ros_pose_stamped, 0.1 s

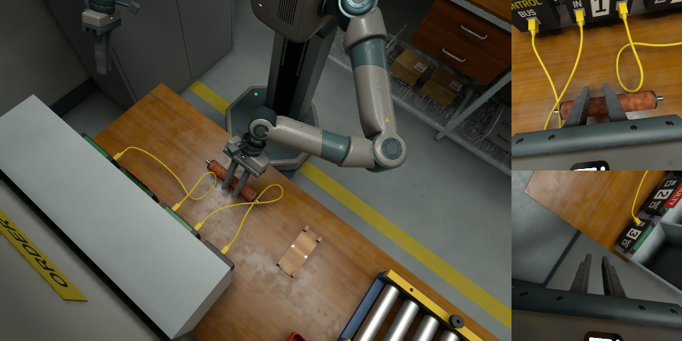R 656 -248 185, 48 14 -87, 75 46 49, 22. L 657 260 32, 52 1 -86, 1 -100 0, 30. Base. Camera 907 500 965, -34 -22 -91, -64 77 6
right_pose: {position: {x: 0.6564, y: -0.2478, z: 0.1855}, orientation: {x: 0.487, y: 0.834, z: 0.187, w: 0.180}}
right_gripper: {position: 0.0219}
left_pose: {position: {x: 0.6570, y: 0.2600, z: 0.0325}, orientation: {x: -0.963, y: -0.003, z: -0.268, w: 0.003}}
left_gripper: {position: 0.0300}
base: {forward: 0.0000, left: 0.0000, turn_left: 0.000}

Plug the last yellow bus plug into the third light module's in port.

right_pose: {position: {x: 0.6564, y: -0.2477, z: 0.1854}, orientation: {x: 0.487, y: 0.834, z: 0.187, w: 0.180}}
left_pose: {position: {x: 0.6473, y: 0.2600, z: 0.0375}, orientation: {x: -0.964, y: -0.003, z: -0.267, w: 0.003}}
base: {forward: 0.0001, left: 0.0000, turn_left: 0.000}
